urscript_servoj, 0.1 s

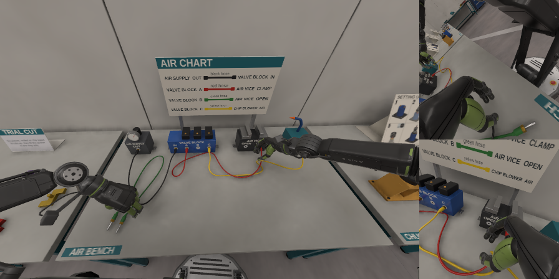R joints 98 56 -124 101 -114 20 -114, 530 -202 119, -3 42 -91, 100 8 1, 28, tips 15 25 124, 24 68 125, 7 68 125, -10 40 66, -22 39 59. L joints 4 90 -30 122 112 -56 -79, 264 303 90, 0 4 -100, 11 99 4, 28, tips 15 -25 124, 24 -68 125, 7 -68 125, -10 -41 66, -21 -40 59. Torso joints 457. Base. Camera 104 6 629, 71 4 -70, 5 -100 0
servoj([1.7032, 0.9726, -2.1689, 1.7626, -1.9860, 0.3436, -1.9856]) # right
rq_move(182) # right
set_thumb([0.015, 0.025, 0.124]) # right
set_index([0.024, 0.068, 0.125]) # right
set_middle([0.007, 0.068, 0.125]) # right
set_ring([-0.010, 0.040, 0.066]) # right
set_little([-0.022, 0.039, 0.059]) # right
servoj([0.0676, 1.5674, -0.5288, 2.1364, 1.9535, -0.9744, -1.3705]) # left
rq_move(181) # left
set_thumb([0.015, -0.025, 0.124]) # left
set_index([0.024, -0.068, 0.125]) # left
set_middle([0.007, -0.068, 0.125]) # left
set_ring([-0.010, -0.041, 0.066]) # left
set_little([-0.021, -0.040, 0.059]) # left
set_torso([0.457])
set_base([0.000, 0.000, 0.0000])

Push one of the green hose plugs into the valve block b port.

set_middle([0.007, 0.068, 0.126]) # right
set_little([-0.022, 0.039, 0.060]) # right
servoj([0.0540, 1.5775, -0.5407, 2.1192, 1.9684, -0.9588, -1.4080]) # left
rq_move(180) # left
set_thumb([0.015, -0.025, 0.125]) # left
set_middle([0.007, -0.069, 0.125]) # left
set_base([0.000, 0.000, -0.0001])
